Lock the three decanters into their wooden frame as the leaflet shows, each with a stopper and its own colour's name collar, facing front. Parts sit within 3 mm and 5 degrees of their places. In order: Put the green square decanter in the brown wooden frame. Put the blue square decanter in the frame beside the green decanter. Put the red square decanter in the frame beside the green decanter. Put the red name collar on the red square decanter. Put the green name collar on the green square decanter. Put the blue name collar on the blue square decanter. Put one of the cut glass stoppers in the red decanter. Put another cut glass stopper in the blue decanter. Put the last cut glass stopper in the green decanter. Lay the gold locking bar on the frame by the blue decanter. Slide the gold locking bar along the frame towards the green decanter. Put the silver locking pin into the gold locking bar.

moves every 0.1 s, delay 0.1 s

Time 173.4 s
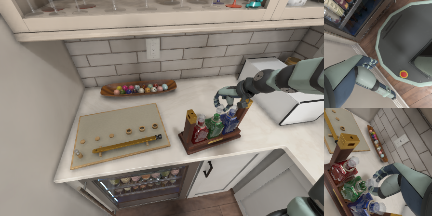C545 R561605358499600500443500582022t512520604i520556606m505554605r492537546e582517281 L456770212516580442521440423080t513510603i518411604m503411605r489410602e446648233 E485545

R500508498499501503500
R500509498
R500510498
R499509498
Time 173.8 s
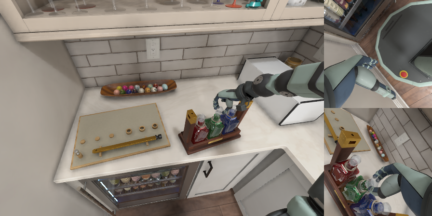C545 R561609358497600499444499583022t512520604i520556606m505554605r492537546e584519283 L456770212516580442522440423080t513510603i518411604m503411605r489410602e445648233 E485545

R499508499
R499507499
R499504499
hold
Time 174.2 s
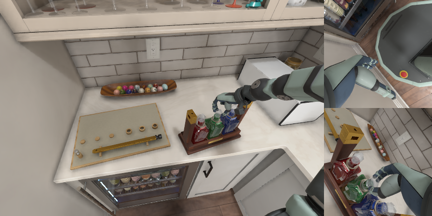C545 R561612358497600499444499583022t512520604i520556606m505554605r492537546e584521284 L456770212516580442521440423080t513510603i518411604m503411605r489410602e446648233 E485545

hold
hold
Rt501506499i499495499m500499500
Rt501500500i500499500m500499500
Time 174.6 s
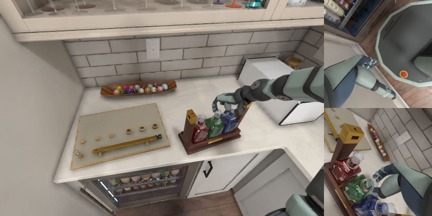C545 R561612358497600499444499583023t512520604i520556606m505555605r492537546e584521285 L456770212516580442521440423080t513510603i518411604m503411605r489410602e446648233 E485545

Rt500499500i500501500m500501500
hold
Rt500499500i500501500m500501500
Ri500501500m500502500
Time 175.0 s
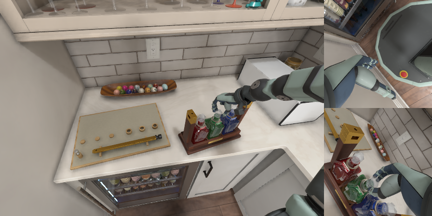C545 R561612358497600499444499583026t512518604i520558606m505556605r492537546e584521285 L456770212516580442521440423080t513510603i518411604m503411605r489410602e446648233 E485545

Rt500497500i500503500m500504500
Rt500498500m500503500
Rt500499500
Rt500501500i500502499m500502500r500499504
Rr500497505
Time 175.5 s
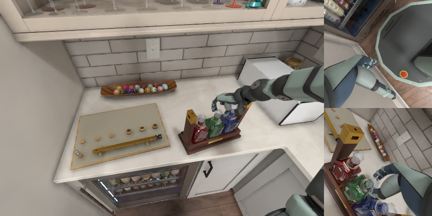C545 R561612358497600499444499583031t512516604i520561606m505559605r492537546e584521285 L456770212516580442521440423080t513510603i518411604m503411605r489410602e446648233 E485545

Ri500501500r500498506
Rr500499505
Ri500499500r500500504
hold
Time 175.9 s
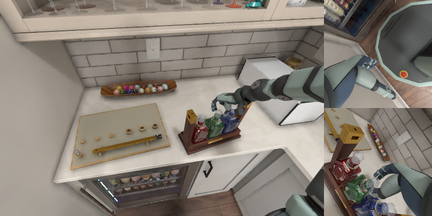C545 R561612358497600499444499583032t512517604i520562606m505561605r492534554e584521285 L456770212516580442521440423080t513510603i518411604m503411605r489410602e446648233 E485545

R499496499t500497500i500503500m500504500
R500491499t500495500i500505500m500506500
R499484499i500505500
R497478500
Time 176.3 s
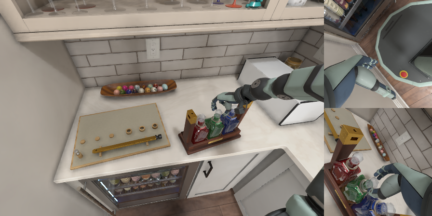C545 R561610358497600499444499583039t512514604i520565606m505565605r492534555e584519283 L456770212516580442521440423080t513510603i518411604m503411605r489410602e446648233 E485545

R489480504500499500500
R479487509500498500500
R469494515501498499500
R459496520501497498500
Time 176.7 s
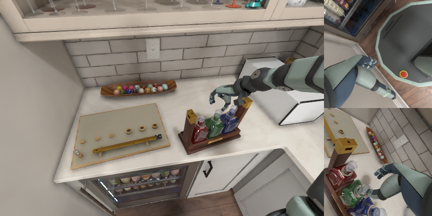C545 R555603361497600499443499582042t512512604i520567605m505567605r492534555e578518285 L456770213516580442521440423080t513510603i518411604m503411605r489410602e445648234 E485545

R453500520
R451504517501499499500
R451511512501500499500
R452518507501502500500
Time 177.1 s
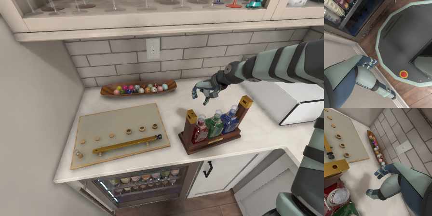C545 R535605370500600499440500580042t512512604i520567605m505567605r492534555e566519294 L456770212516580442521440423080t513510603i518411604m503411605r489410602e446648233 E485545

R455525502501504500500
R457529498501505500500
R458531496500506500500
R458531495500506500500
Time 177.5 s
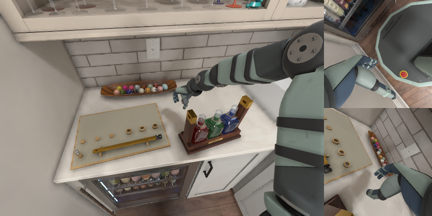C545 R516616371500600500445500584042t512512604i520567605m505567605r492534555e552524302 L456770212516580442521440423080t513510603i518411604m503411605r489410602e446648233 E485545

R457530493501506500500
R457528490501506500500
R456524486500507500500
R455521482500507500500
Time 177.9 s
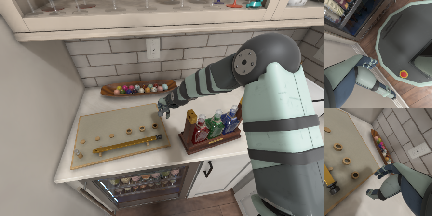C545 R497629368500600499454501589042t512512604i520567605m505567605r492534555e536531306 L456770212516580442521440423080t513510603i518411604m503411605r489410602e446648233 E485545

R455516478501507500500
R456511473501508501500
R459507470500508501500
R462503468499507500500e474507491
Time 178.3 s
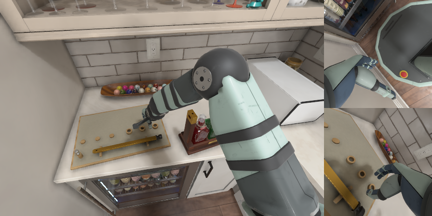C545 R478636358500600500464500593042t512512604i520567605m505567605r492534555e519535302 L456770212516580442521440423080t513510603i518411604m503411605r489410602e446648233 E485545

R468499470500506500500e485508497
R475496474500505500500e491507500
R483496481500504500500e493505499
R490497487e495504499
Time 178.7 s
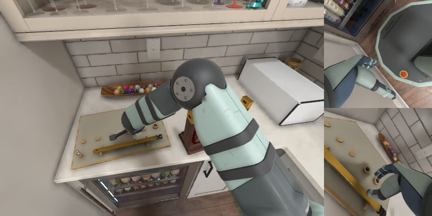C545 R465636346500600499473501596042t512512604i520567605m505567605r492534555e514538301 L456770212516580442521440423080t513510603i518411604m503411605r489410602e446648233 E485545

R495499492500501500500
hold
hold
hold
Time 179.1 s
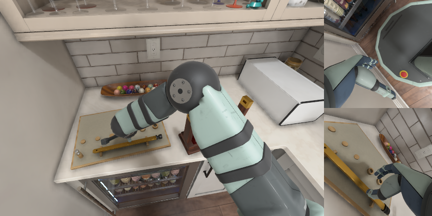C545 R463636344500600499474501597042t512512604i520567605m505567605r492534555e513538301 L456770212516580442521440423080t513510603i518411604m503411605r489410602e446648233 E485545

hold
R501499499
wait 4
R502500500
hold
hold
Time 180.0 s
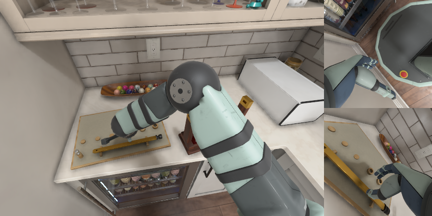C545 R463636344500600499474501597042t512512604i520567605m505567605r492534555e514538301 L456770212516580442521440423080t513510603i518411604m503411605r489410602e446648233 E485545

R502499499
hold
hold
Rt500497500i500503500m500501500r500499501
Rt500490501i499511501m500507501r500498512
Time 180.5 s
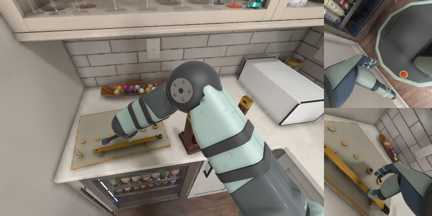C545 R463636344500600499474501597043t512512604i520567605m505567605r492534555e514538301 L456770212516580442521440423080t513510603i518411604m503411605r489410602e446648233 E485545

Rt501483500i498516500m499515501r499506532
Rt501481499i498515499m499519500r498537544
Ri498510498m499515499r498552533
Ri499507499r499543513
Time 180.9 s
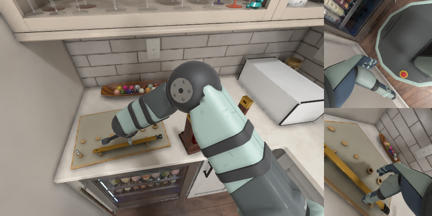C545 R463636344500600499474501597081t513492604i518585605m504586606r490564603e514538301 L456770212516580442521440423080t513510603i518411604m503411605r489410602e446648233 E485545

Rr500525500
Rr500512498
R501500499t500505501i500499501m500499500r500501499
R501504499t500509501i500496501m500495500r500494499
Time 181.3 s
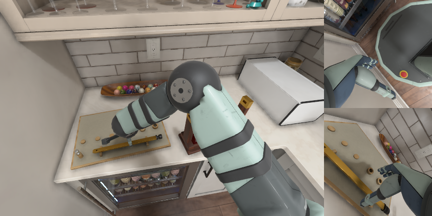C545 R463636344500600499474501597081t513491604i518588605m504589605r490588602e514538301 L456770212516580442521440423080t513510603i518411604m503411605r489410602e446648233 E485545

R501509499t500511501i500493501m500492500r500490500e502510508
R500516500t500511500i500491500m500490500r500490500e503517513
R500522500500500501500t499511500i500490500m500489500r500489500
R500523499t499511500i500490500m500489500r500489500
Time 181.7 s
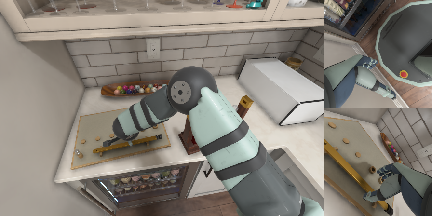C545 R463643344500600499474501597059t513505605i517577605m504578605r490575602e514544305 L456770212516580442521440423080t513510603i518411604m503411605r489410602e446648233 E485545

R501519499t500506500i500490500m500489500r500489500
R501515499t500506500i500490500m500490500r500495500
R501513499i500496500m500495500r500496500
R501511498i500496500m500496500e500512505
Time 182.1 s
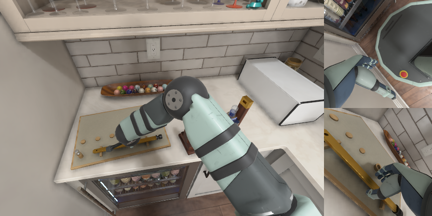C545 R463651344499600499474501597039t512513605i517566606m504565606r490566602e512550306 L456770212516580442521440423080t513510603i518411604m503411605r489410602e446648233 E485545

R501508499t500505499i500496499m500498499e502511506
R501504500t500500499i500498500m499499500
R501501499t500499500
Rt500499500
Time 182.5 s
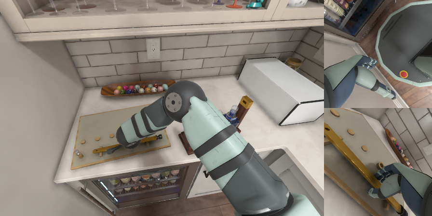C545 R463653344499600499474501597036t512515604i517563605m503564605r490564602e512552307 L456770212516580442521440423080t513510603i518411604m503411605r489410602e446648232 E485545

Ri500498500m500498500r500498500
Rt500505501i500494500m500495500r500495500
Rm500495500r500495500
Rt500504500i500494500m500495500r500495500
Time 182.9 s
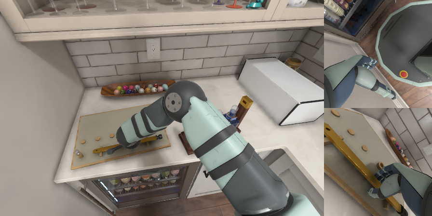C545 R463653344499600499474501597029t512518605i517559606m503560605r490560602e512552308 L456770212516580442521440423080t513510603i518411604m503411605r489410602e446648232 E485545

Rt500506500i500494500m500495500r500495500
Rt500506500i500494500m500495500r500495500
Rt500505500i500494500m500494500r500495500
Rt500505500i500499500m500494500r500495500
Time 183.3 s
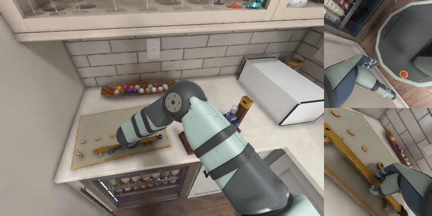C545 R463653344499600499474501597017t513524605i517553606m503554606r490554602e512552307 L456770212516580442521440423080t513510603i518411604m503411605r489410602e446648232 E485545

Rm500494500r500494500
Rt501507498i500494498m500499499r500493500
Rt502516494i500489496m501497497r500497499
Rt503525490i500486495m501495497r500495498
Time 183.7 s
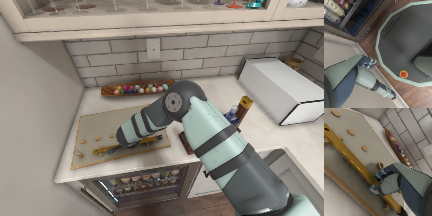C545 R463653344499600499474501597014t513525605i518551605m503552605r489551603e512552308 L456770212516580442521440423080t513510603i518411604m503411605r489410602e446648232 E485545

Rt503526489i499486495m501494497r501494498
Rt502525490r501495498
hold
hold
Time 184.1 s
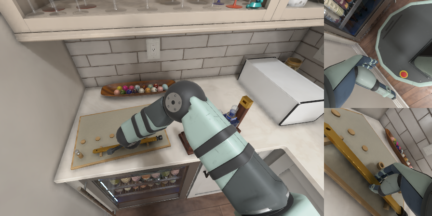C545 R463653344499600499474501597013t513526605i517551605m504551605r490550603e512552308 L456770212516580442521440423080t513510603i518411604m503411605r489410602e446648233 E485545

R501494500
R502488500
R505479502
R510474504500500500500
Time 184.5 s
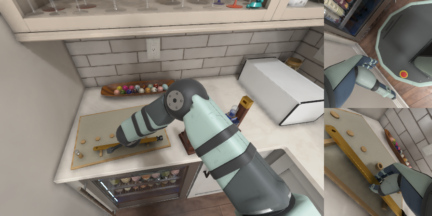C545 R464649344499600499474501597012t514526604i517551606m504551605r490549602e514549307 L456770212516580442521440423080t513510603i518411604m503411605r489410602e447648232 E485545

R519472510500499500500
R528474515500498500500
R536474520500498500500
R540473522500497500500
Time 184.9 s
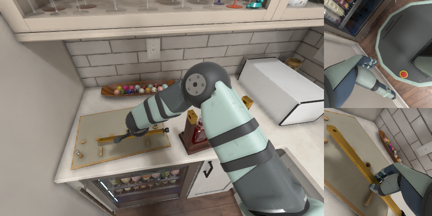C545 R474638350499600499472501596012t514526604i517551606m504551605r490549602e526540308 L456770212516580442521440423080t513510603i518411604m503411605r489410602e447648232 E485545

R541471521501497500500
R541471519501498499500
R541471517t500524490i500485494m500495498
R541472517500499500500
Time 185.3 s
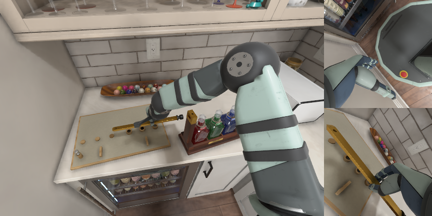C545 R492627359500600500469500595012t514526604i517551606m504551605r490549602e543531307 L456770212516580442521440423080t513510603i518411604m503411605r489410602e446648232 E485545

R542472516
R543472514
R543472512e537492489
R544472511500501499500e536494488
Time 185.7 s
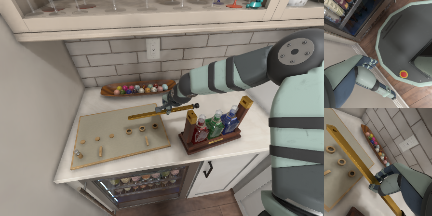C545 R510615366499600500468500595012t514526604i517551606m504551605r490549602e560526303 L456770212516580442521440423080t513510603i518411604m503411605r489410602e446648232 E485545

R545472510e533494486
R544473508
R545474506
R546474504500501500500
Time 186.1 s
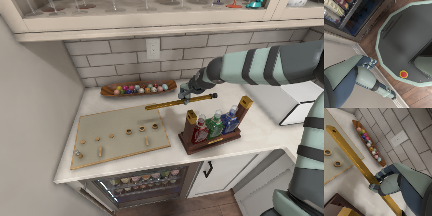C545 R529605370500600500469500595012t514526604i517551606m504551605r490549602e574524296 L456770212516580442521440423080t513510603i518411604m503411605r489410602e446648232 E485545

R545475502t499523491m500496499
R543477501
R537481500
R529484500
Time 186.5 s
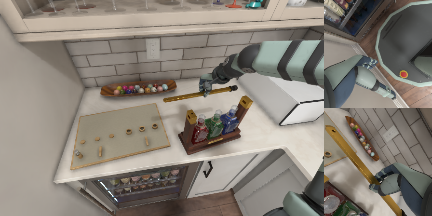C545 R548596372499600500469500595013t513526604i517551606m504551605r490550602e584523288 L456770212516580442522440423080t513510603i518411604m503411605r489410602e446648232 E485545

R518488499
R510492499
R504495499
hold
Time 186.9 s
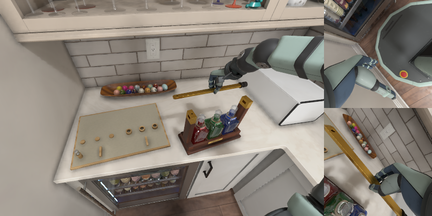C545 R554593372500600500469500595013t513526604i517551606m504551605r490550602e587523286 L456770212516580442521440423080t513510603i518411604m503411605r489410602e446648232 E485545

hold
hold
hold
hold
R497497497
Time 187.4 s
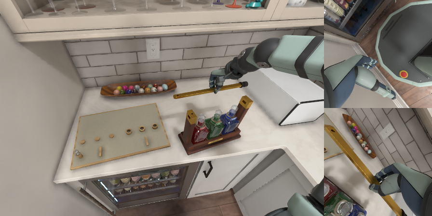C545 R554593372500600500469500595013t513526604i517551606m504551605r490550602e587523286 L456770212516580442522440423080t513510603i518411604m503411605r489410602e446648232 E485545

hold
hold
hold
B499498500
B497489500
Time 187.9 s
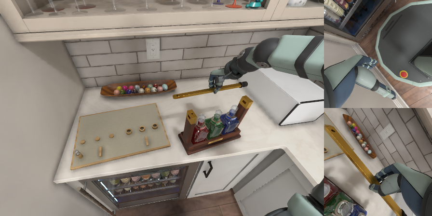C545 R554593372500600500469500595013t513526604i517551606m504551605r490550602e587523286 L456770212516580442521440423080t513510603i518411604m503411605r489410602e446648232 E485545

B493476500
B489463501
B486454501
Rt498523491 B485449500
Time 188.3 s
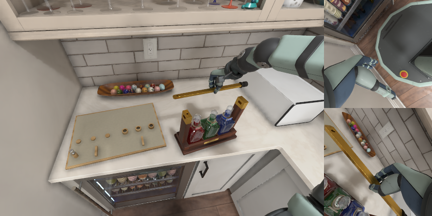C545 R555592372500600500469500595013t513526604i517551606m504551605r490550602e592523285 L457770212516580442521440423080t513510603i518411604m503411605r489410602e451648232 E485545

B485449500
B486453500
B489462501
B492474500
